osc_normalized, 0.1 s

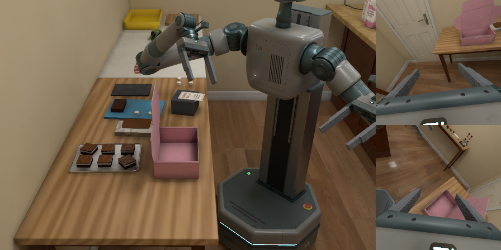R 487 -47 1105, 32 70 -64, 93 -10 36, 114. L 410 475 1047, 80 -32 -50, -45 -88 -15, 128. Base. Camera 1470 912 1708, -59 -63 -51, -73 69 -1

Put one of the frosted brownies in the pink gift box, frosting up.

[0.049, -0.131, -0.012, 0.009, 0.026, -0.061, -0.71, 0.000, 0.000, 0.000, 0.000, 0.000, 0.000, -1.00, 0.000, 0.000, 0.000]
